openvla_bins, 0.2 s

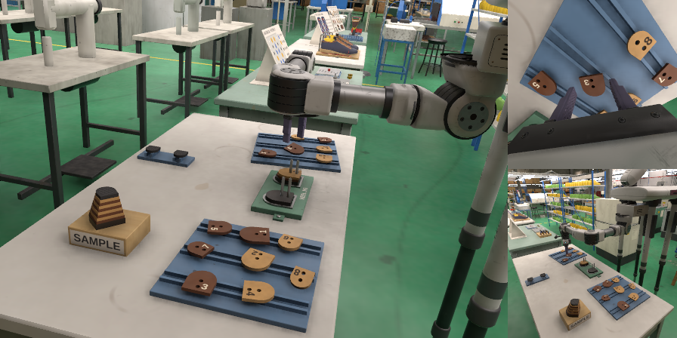R 122 -101 1381, -7 92 39, 66 -25 71, 62. Base. Camera 494, 8 -92 -39

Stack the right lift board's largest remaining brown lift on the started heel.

128 128 128 130 128 128 131 128 128 128
